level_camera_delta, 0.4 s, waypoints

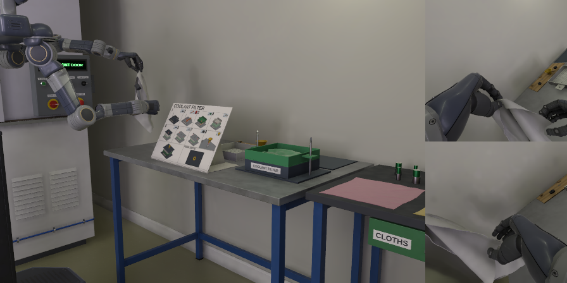R -350 161 2116, -38 9 92, 92 0 39, 28, tips 15 25 124, 21 68 126, 4 68 126, -13 70 121, -27 71 109. L -397 -22 2157, 49 85 20, -78 53 -33, 0, tips 14 -39 124, 22 -51 126, 9 -54 127, -13 -47 122, -28 -49 109. Base. Camera 1270, 0 17 99, 100 1 0

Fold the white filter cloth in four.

R500500500500500500486t499506500i500489500m500491500r500493500l500492500 L500500500t508457474i497525487m496515491r500500500l500499500 B500500500
